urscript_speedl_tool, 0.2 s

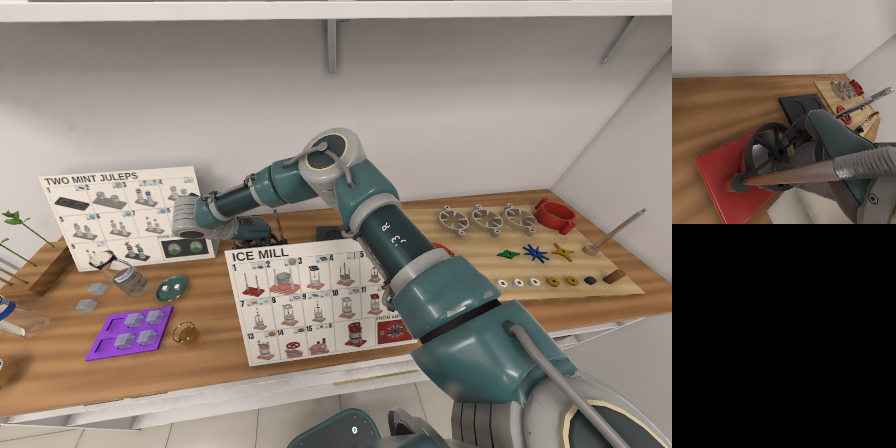R -222 512 410, -1 100 3, 75 -2 66, 17, tips 16 26 125, 16 70 125, 7 45 64, -10 42 56, -22 42 51. Base. Head -23 46. Camera 631, 0 72 69, 100 0 0

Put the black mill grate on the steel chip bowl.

speedl(in_tool([0.001, 0.002, 0.002, 0.00, 0.00, 0.00]), a=5)
rq_move(197)
set_thumb([-0.003, 0.000, 0.002])
set_index([-0.003, -0.005, 0.000])
set_middle([0.000, -0.006, 0.022])
set_ring([0.000, -0.005, 0.021])
set_little([0.000, 0.001, 0.013])
set_base([0.000, 0.000, 0.00])
set_head([0.00, 0.00])
